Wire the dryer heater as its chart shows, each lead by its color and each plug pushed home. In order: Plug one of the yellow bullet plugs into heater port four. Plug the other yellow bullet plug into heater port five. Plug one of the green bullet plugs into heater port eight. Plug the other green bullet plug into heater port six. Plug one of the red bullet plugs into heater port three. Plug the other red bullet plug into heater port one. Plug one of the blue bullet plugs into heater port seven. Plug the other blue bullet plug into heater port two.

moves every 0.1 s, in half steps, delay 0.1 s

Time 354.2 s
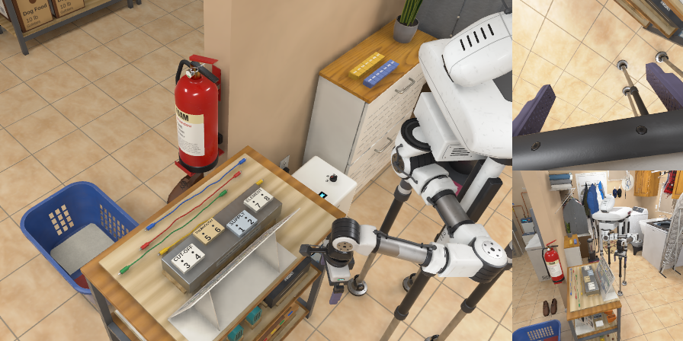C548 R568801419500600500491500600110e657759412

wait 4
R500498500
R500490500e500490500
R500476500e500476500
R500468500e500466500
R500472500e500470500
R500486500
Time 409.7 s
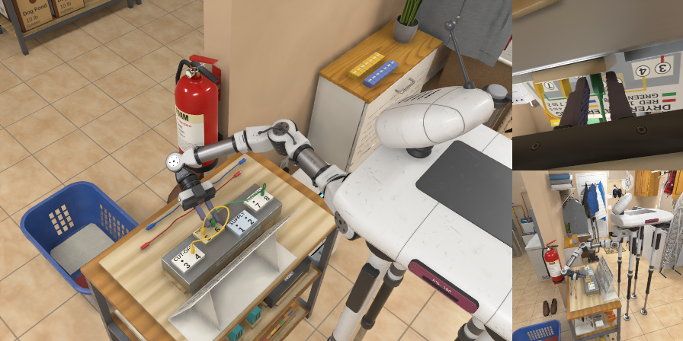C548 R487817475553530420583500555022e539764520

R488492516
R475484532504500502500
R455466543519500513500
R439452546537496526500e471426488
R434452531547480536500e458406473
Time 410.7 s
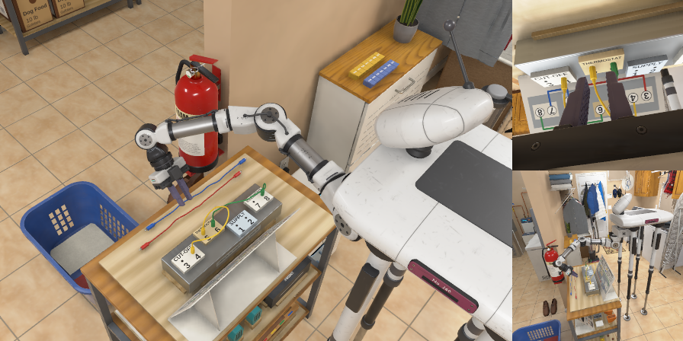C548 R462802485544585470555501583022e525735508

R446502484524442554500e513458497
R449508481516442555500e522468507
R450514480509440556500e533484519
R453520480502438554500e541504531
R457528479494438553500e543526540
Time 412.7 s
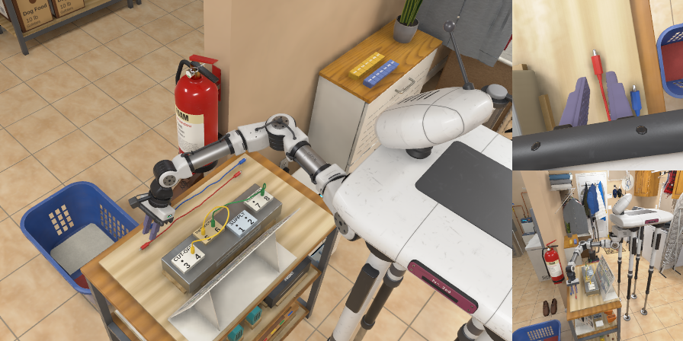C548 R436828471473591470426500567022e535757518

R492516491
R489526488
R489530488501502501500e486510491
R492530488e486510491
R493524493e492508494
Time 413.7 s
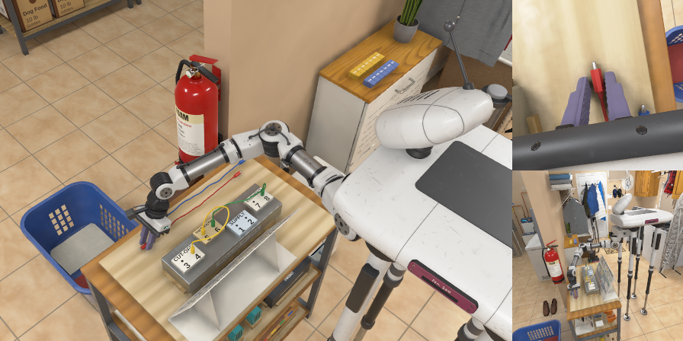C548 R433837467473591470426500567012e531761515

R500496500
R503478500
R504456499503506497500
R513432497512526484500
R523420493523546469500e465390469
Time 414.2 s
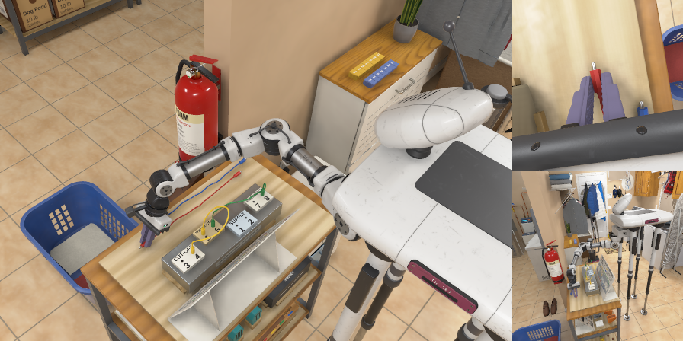C548 R434831467473593473429500571012e530754515

R530426492527556461500e452390452
R537438491526562453500e448416442
R540452491520566450500e449444439
R542460490515566447500
R545468490508566445500
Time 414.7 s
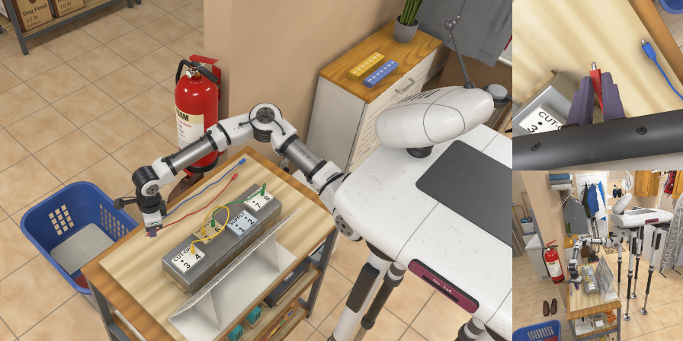C548 R443813465505600501479501598012e518734501

R545474490501566443500
R543480489492566446500e470524475
R542486487486566448500e485530492
R540490488480566451500e499540511
R539494490475566453500
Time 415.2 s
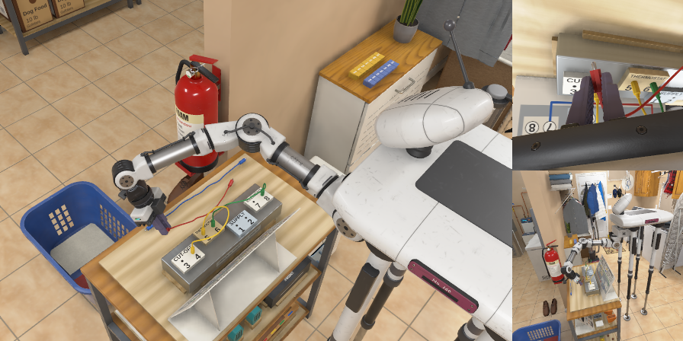C548 R455807461547585478541501591012e512741497

R535498488467566457500
R532504485463564461500
R528508486462560466500
R522510486465554475500e577596563
R515514487475536487500e562590544
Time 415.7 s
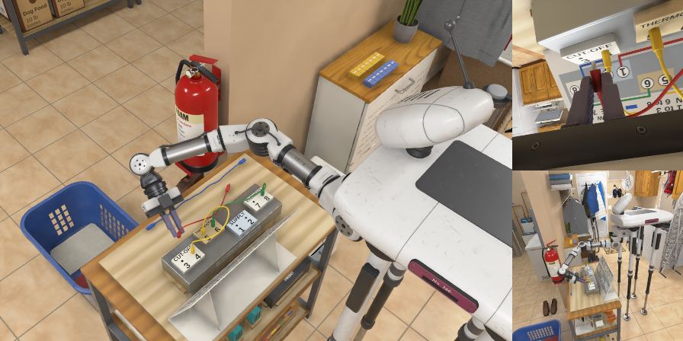C548 R464808458544551427586500551012e527760512

R509516489488518495500e536558519
R503510492496506498500
hold
R501500501500500500500
R501500501
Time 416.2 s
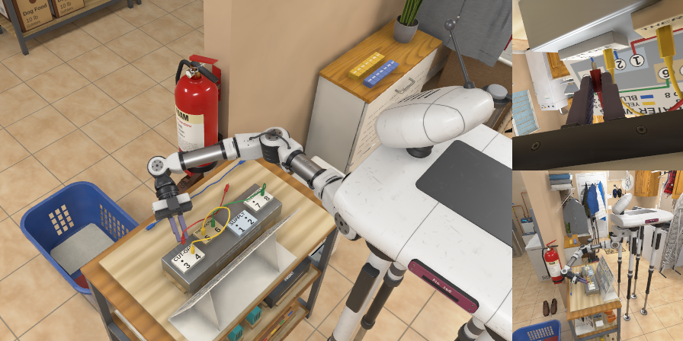C548 R465811456536543417592500540012e532768515

hold
hold
hold
hold
hold
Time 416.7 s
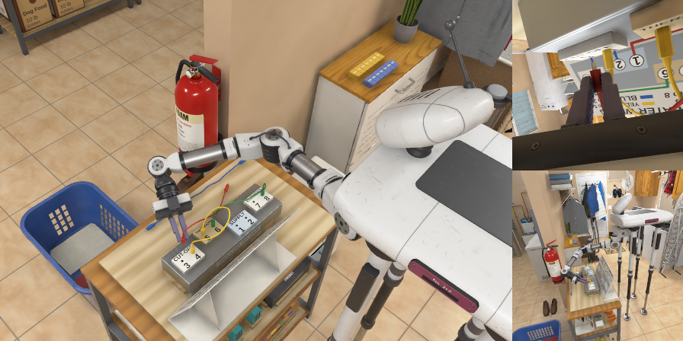C548 R465811456536543417592500540012e532768515

hold
hold
R501502489
R500502476e500516497
R499502466e500530494
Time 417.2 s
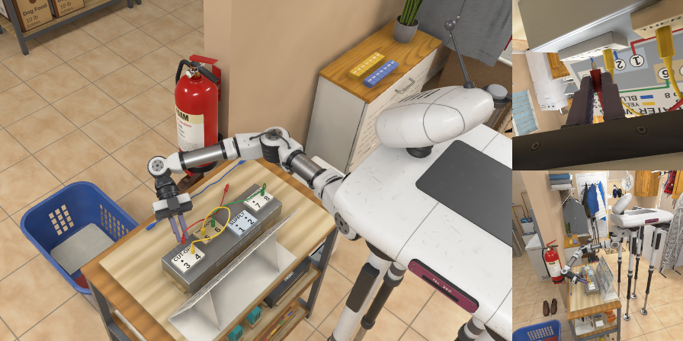C548 R466811454536543417592500540012e532769515

R500504460e499534493
R500506460499500499500e496532490
R499508463e496526490
R499510474
R501510486
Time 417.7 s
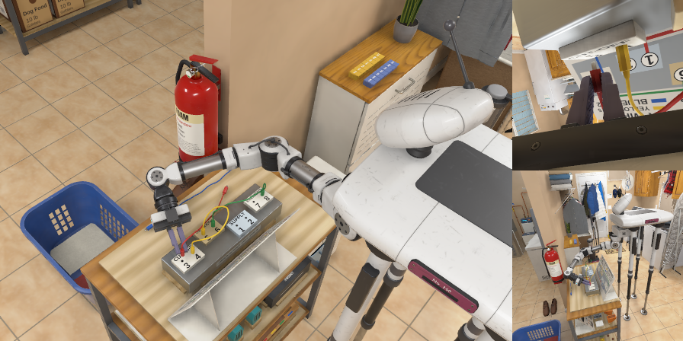C548 R465813444537542417592500540012e531776512

R500512494
R500512500
R500514500
R501520499
R501526499
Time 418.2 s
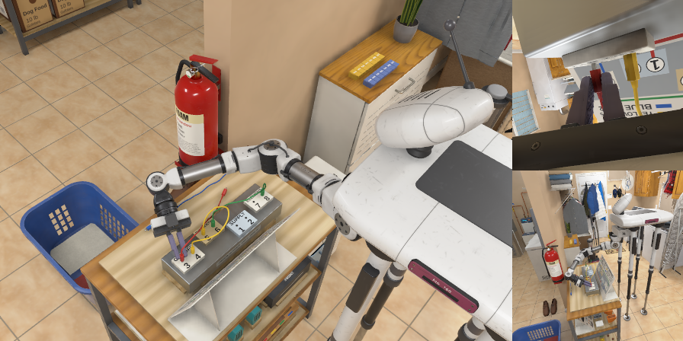C548 R465815443536542417592500540012e531778512

R501530499
R501526499
hold
hold
hold
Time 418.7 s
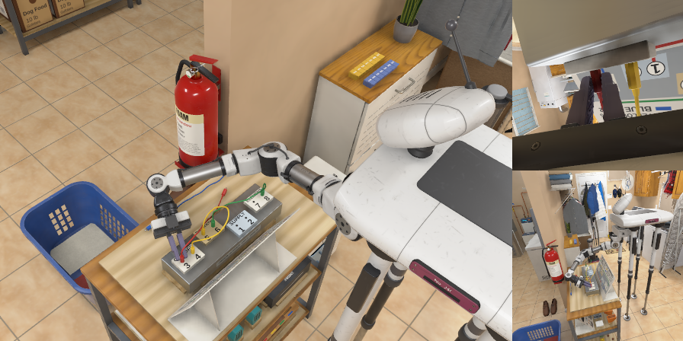C548 R465817443536540416592501540012e531780511

hold
hold
R501512499
R501504499506500500510
R501502499
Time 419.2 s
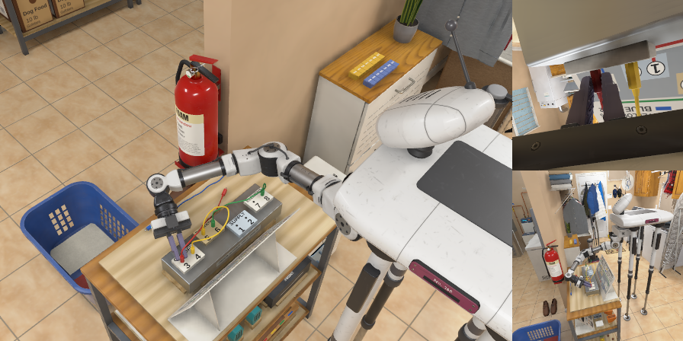C548 R465817443536541416592500540012e531779511

R501500499
hold
hold
hold
R498500504
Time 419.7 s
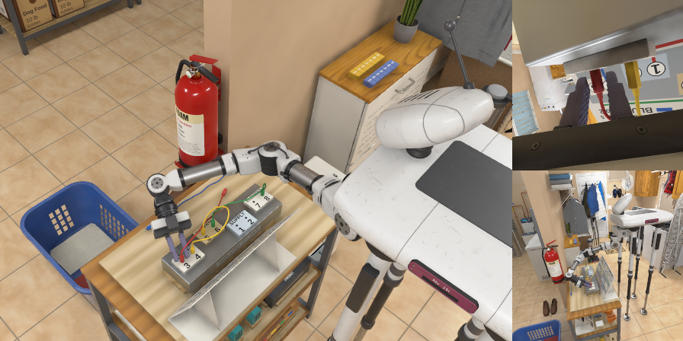C548 R465817443536542417592500540022e531779512

R492494521
R485482543503502500500e496478504
R486464571517508507500e510448523
R491450596532516512500e538422543
R506448609546522516500e563408554
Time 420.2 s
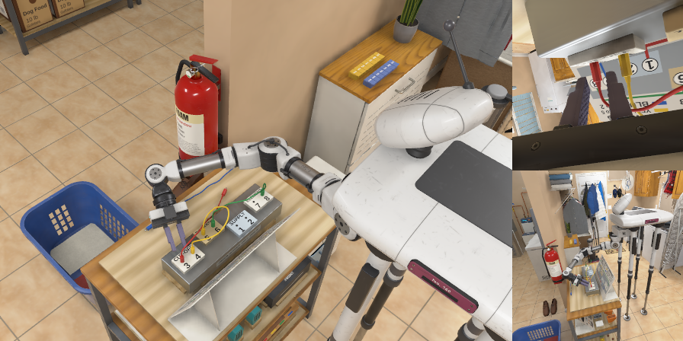C548 R463811455531550419593500536022e534768517

R520458613554526516500e582398553
R531468614559528515500e587394544
R540480612560528511500e592400531
R546494609562528507500e584402517
R550508608562528504500e576406505
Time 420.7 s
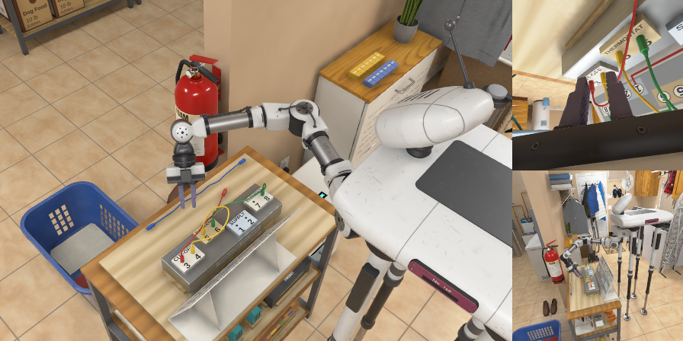C548 R470802486505588452599500511022e558741527

R553520603564528500500e561410494
R556534597567528497500e546434492
R557552586566528493500e526480499
R555566574564530488500e499504501
R545578554559528488500
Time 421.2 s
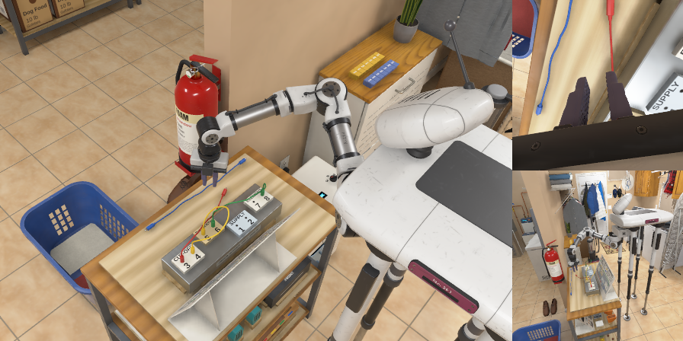C548 R485811512502599511599499483022e568729526

R533582535550522488500
R520568520530512492500
R511546509
R505524503
hold
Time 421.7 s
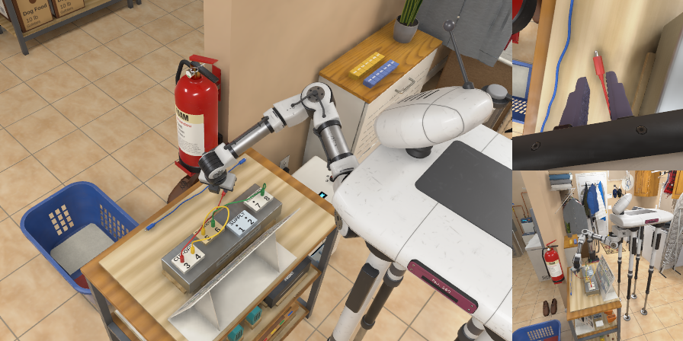C548 R492828520512592539595500470022e560733526

hold
hold
R500500500
hold
hold
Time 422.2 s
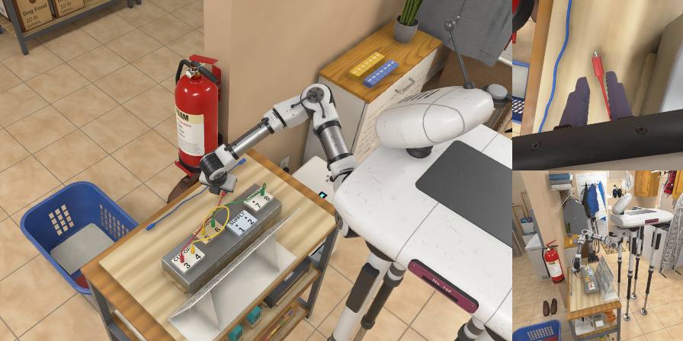C548 R492828520512592538596500470022e560733526

hold
R501508504501502499500
R504516507
R505526512e500510503
R505530514e500512503
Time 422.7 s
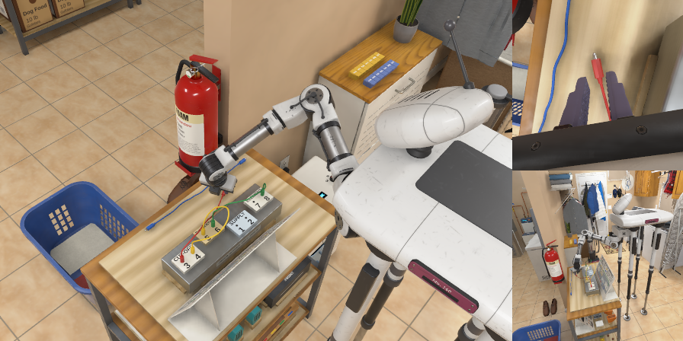C548 R493830521513591539595500470022e559735526

R503528513e497516503
R504522510e500512503
R502516506
R501510504500502500478
hold
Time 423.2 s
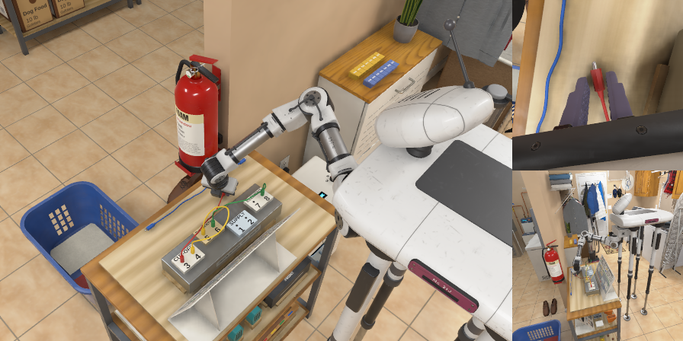C548 R493837524513591539595500469022e559738527

hold
hold
hold
hold
R500496500
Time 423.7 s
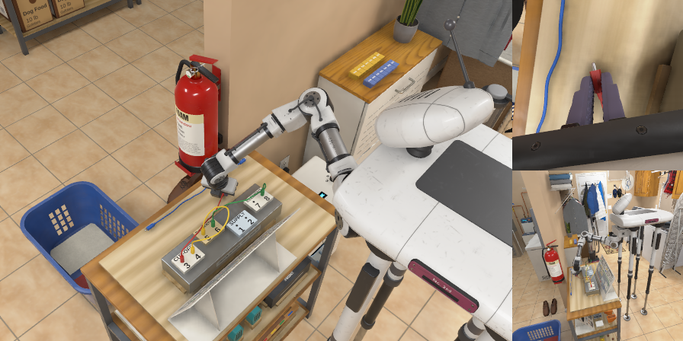C548 R493837524513591539595500469011e559738527

R501478499
R502454493494496502500
R500426479474484507500e558460502
R498408462454472511500e588464505
R499414445440464510500
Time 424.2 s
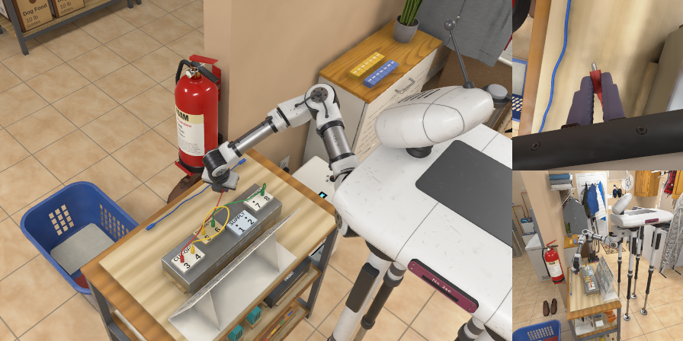C548 R493825520507596528597499477011e571731527

R500430433432458507500
R500448428428456503500
R500460425425458497500
R502472421425458491500
R504482419426456485500e445578504
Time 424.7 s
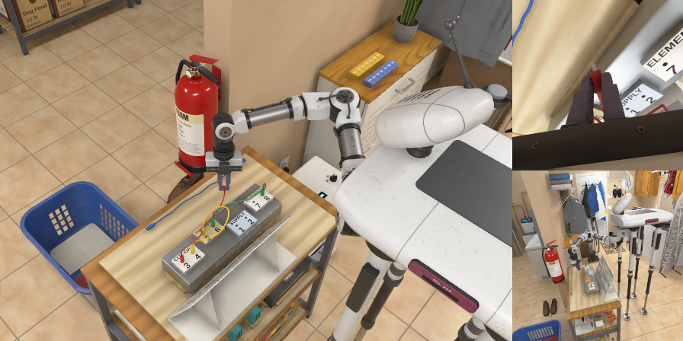C548 R494809502506594466599499516012e578746531

R506492420428454478500
R509500423431456473500
R513508430438458469500
R515516441448462471500
R514518458467476481500e452550479
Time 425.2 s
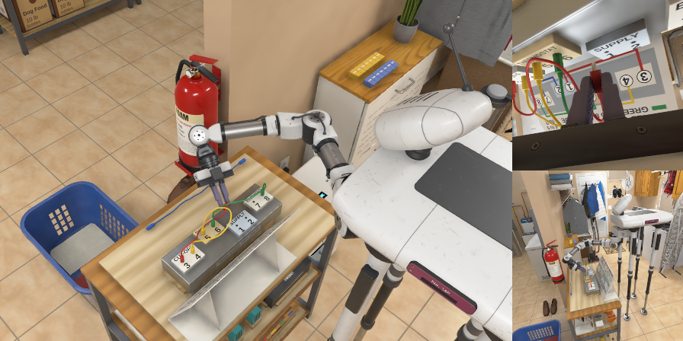C548 R496808482546552428584499554012e557768527

R513518475485490489500e482522489
R508512488
hold
hold
hold
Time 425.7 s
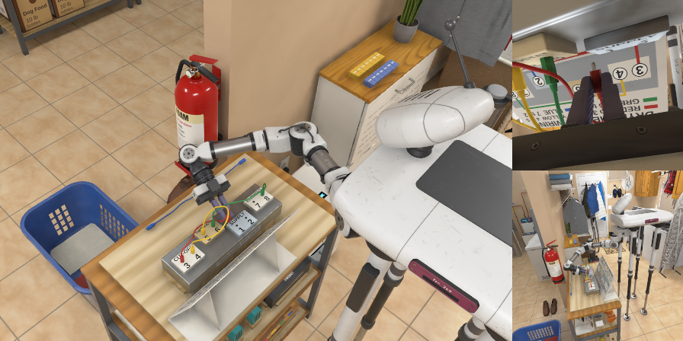C548 R498811477555541427580500560012e554771525

hold
hold
hold
hold
hold
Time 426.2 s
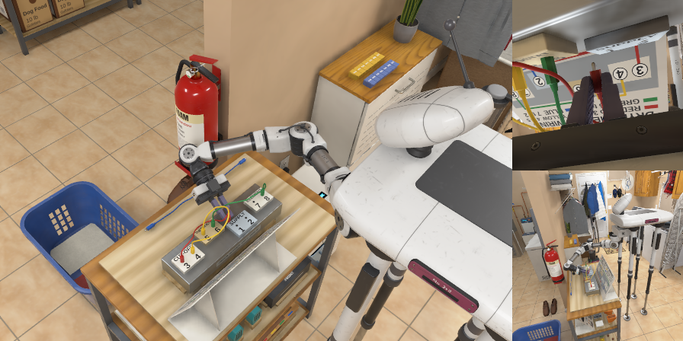C548 R498811477555541427580500560012e555771525

hold
R510500499
R521502497
R529504496
R530508498499498499500
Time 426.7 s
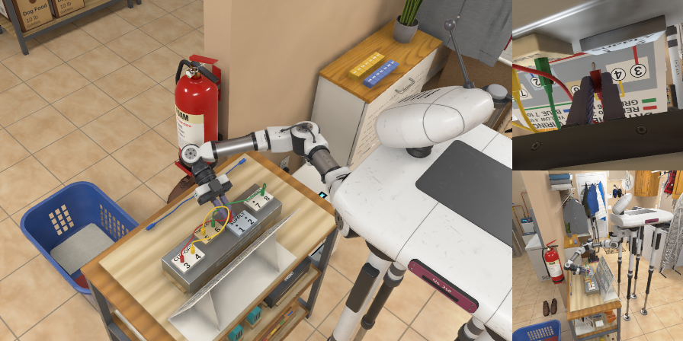C548 R502812476555541427580500560012e558771527

R521510500
R510510499
R503510500
R500512500
R500516500
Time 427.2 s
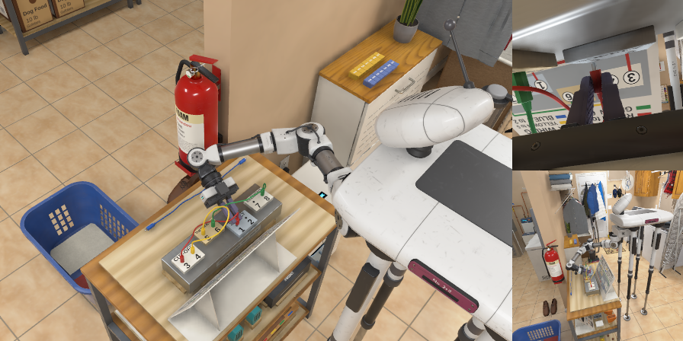C548 R505814476556540427580500561012e560773527

R501520499
R501524499
R503528497
R503522497
hold
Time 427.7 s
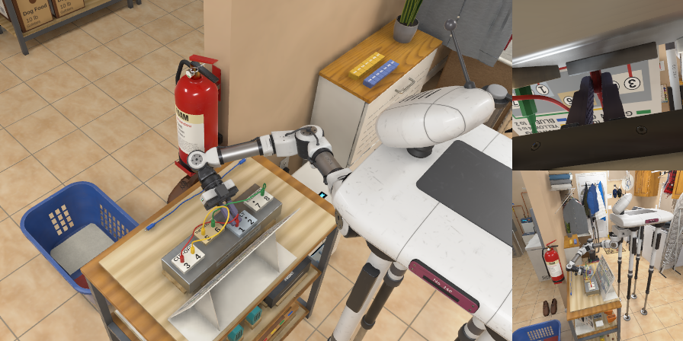C548 R505817476556539427580500561012e560775526

hold
R503522497
hold
hold
hold
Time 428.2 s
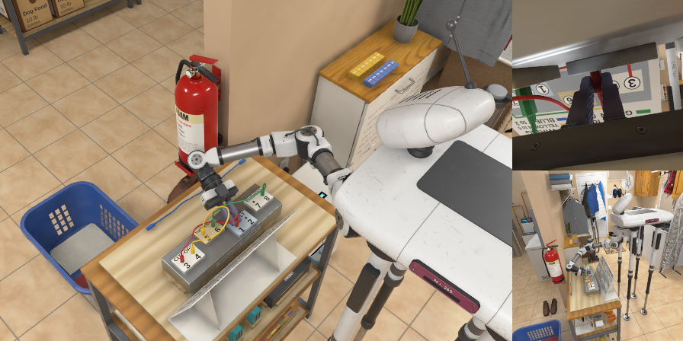C548 R505817476556539427580500561012e560775526

R501512499
R501502499506500500510
R501500499
hold
hold
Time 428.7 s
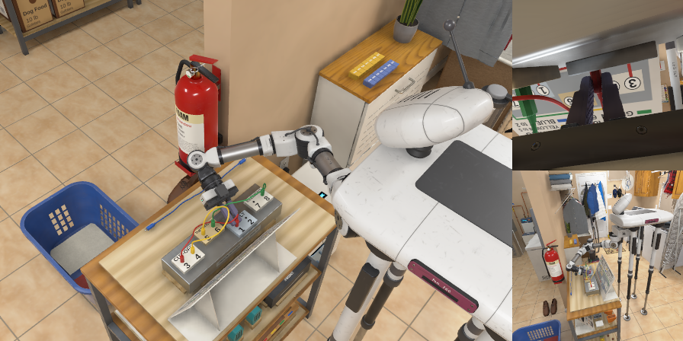C548 R505817476556540427580499561013e560774526

hold
hold
R497500503
R489492515501500501500e493486501
R479480534505502506500e490472504
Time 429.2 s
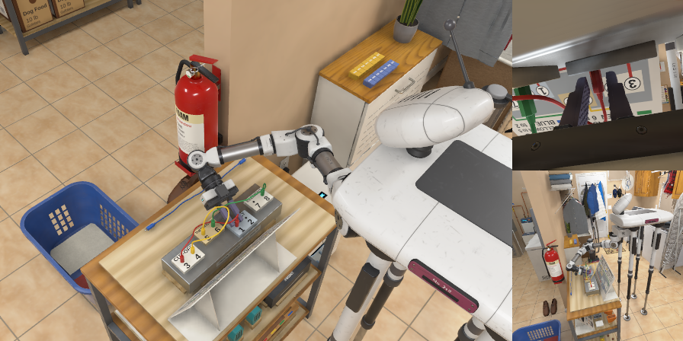C548 R505817477556540428580499561022e560773526

R477464558524504519500
R477450579543508531500
R484450591553522533500
R491460593555536532500e585410515
R498472598556544528500e590418508
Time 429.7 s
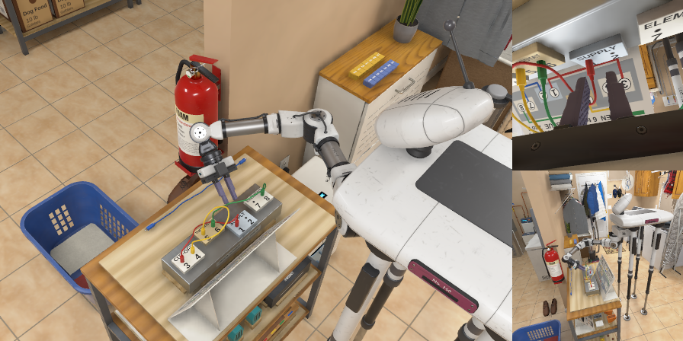C548 R500806496535573441587499550022e571753531

R502478599558546523500
R504488601558548518500
R505498600557550511500
R505508600558552505500e535436485
R509516598558552499500
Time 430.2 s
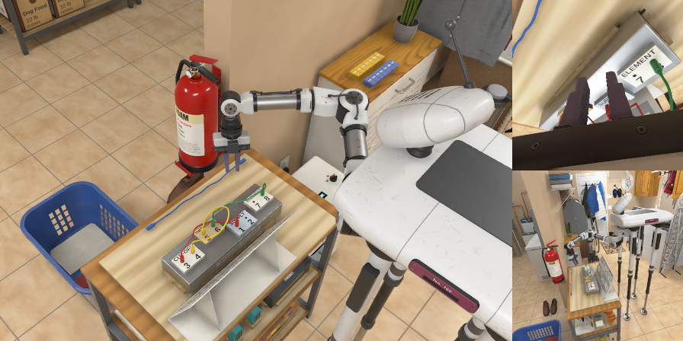C548 R500802524502598483600499506022e589735529

R510524596556554494500
R508536591552556489500
R509550586548558482500
R512562577541560480500e418506501
R512574562526558485500e427532505
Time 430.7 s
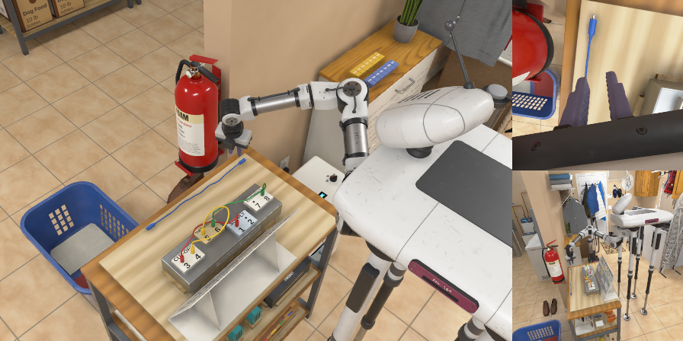C548 R503811549515595528589499454022e577729527

R511580546510550494500e450552510
R511568528503530497500
R508546512
R504522502500502500500
hold
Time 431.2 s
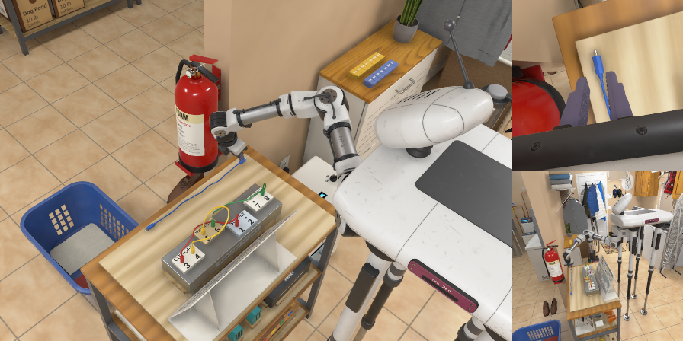C548 R506827558528591529571500430022e571738529

R500502500
hold
hold
hold
hold
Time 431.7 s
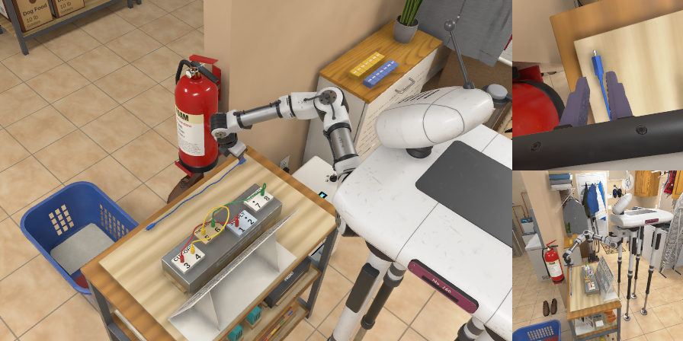C548 R506827558528592529571500430022e571738529

hold
R503508503
R508518506
R511526509499498499500
R512530511
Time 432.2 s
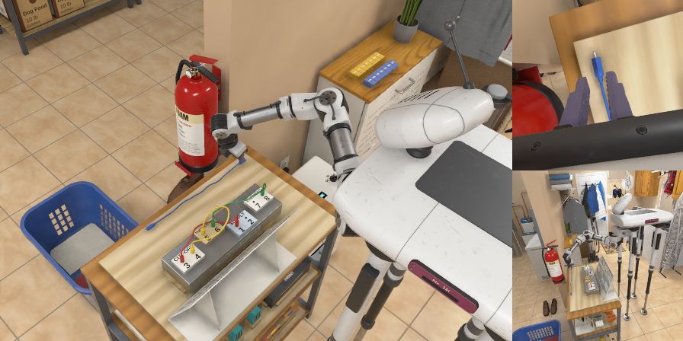C548 R507830559528592529571500430022e571741529

R512528511
R509524508e501508501
R504518504
R503510503501500501478
hold
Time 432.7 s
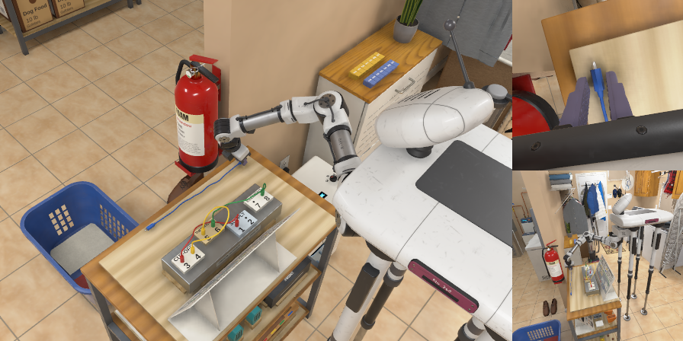C548 R509836561529592528572499430022e572743530

hold
hold
hold
hold
R500496500
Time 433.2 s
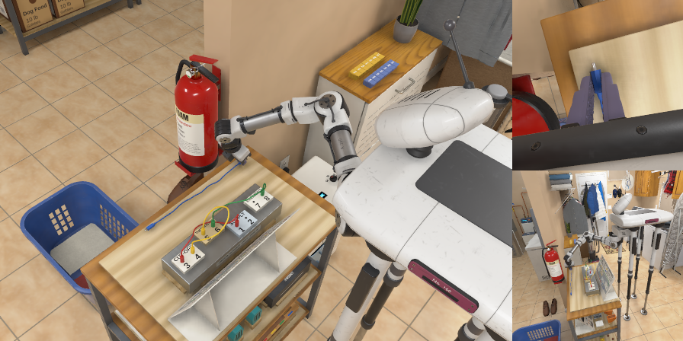C548 R509836561528592529572500430011e572743530

R499480499
R500458494500496500500
R503432479500478500500e523448493
R505412463499458501500e545428487
R506416449488444505500e567436486
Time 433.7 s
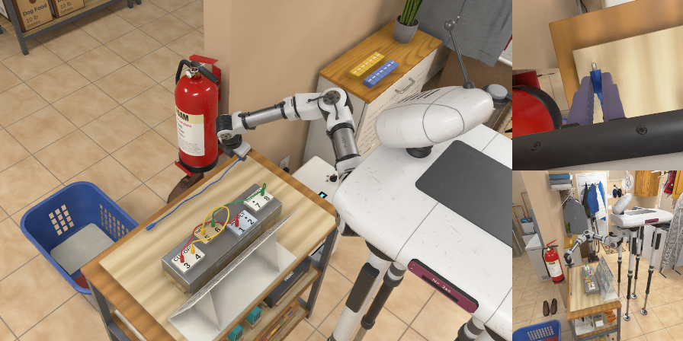C548 R509825558524591532580500439011e578733528

R504432441475436511500e588476491
R503448436465436512500e594514497
R504458435458436510500e575526498
R503468431454438506500e548528500
R502474429450438501500e522532504
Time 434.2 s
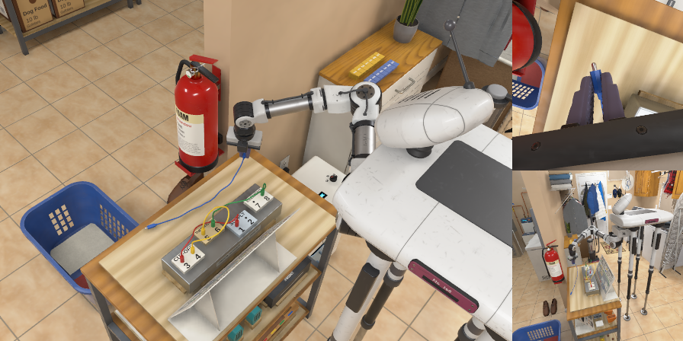C548 R511809541502599513600499494011e598733527

R500480431449438494500
R501486432450440488500
R501490432449442481500e440524513
R503494434450442477500e424516511
R504498435452444470500e409524508
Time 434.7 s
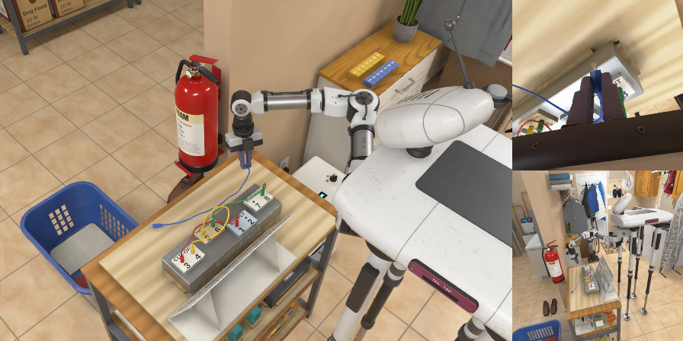C548 R511805522518594470587499549011e588740530

R507502435455446465500e391506500
R505506437459446459500e373476486
R508510440462452454500e366474475
R512516447465468451500e382512476
R513522454469484453500e402522474
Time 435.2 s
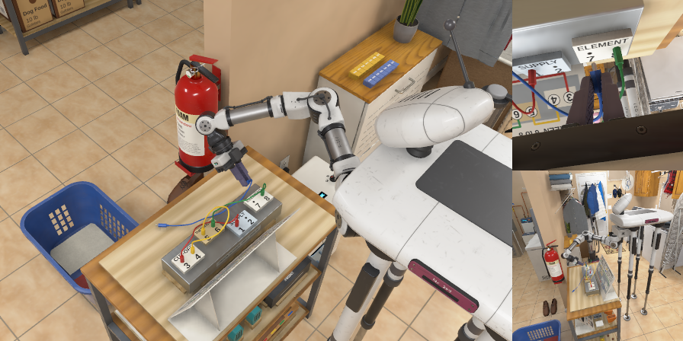C548 R513806505566561457555499584011e556740526

R515524468479494468500e435514480
R513520481491498487500e471508491
R508512491497500497500e497506500
hold
hold
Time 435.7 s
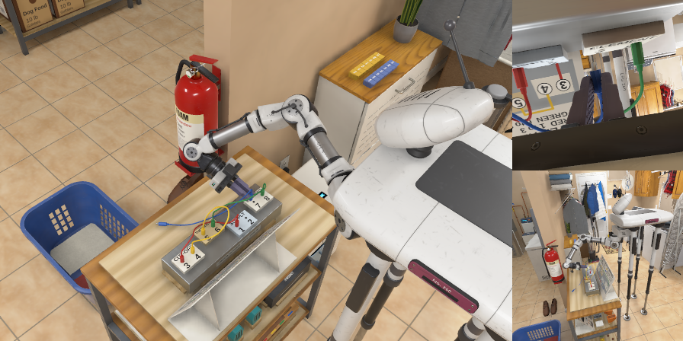C548 R516811499579541454551500586011e548742524

hold
hold
hold
hold
hold
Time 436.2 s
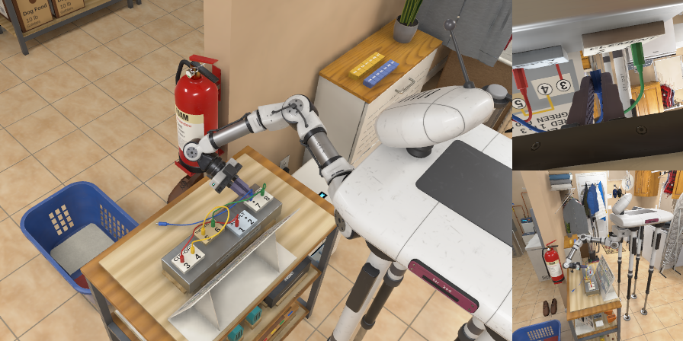C548 R516811499579541454551500586011e548742524

hold
hold
R505502503
R511504506499500499500
R512506508499500496500
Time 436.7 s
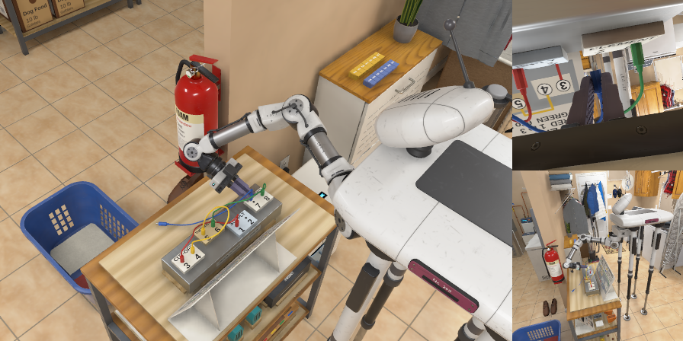C548 R517811499579541454551500586011e549743524

R512508508500500494500e496500498
R508510506
R503510503
R500510500
R500512500
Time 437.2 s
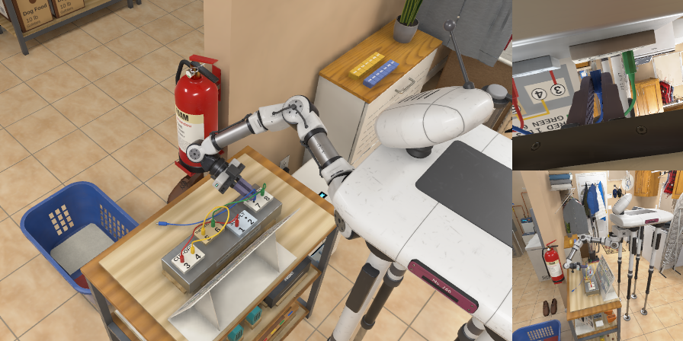C548 R519814501580538453551499586011e548744524

R500514500
R503520500
R503526500
R503528500
R503522500
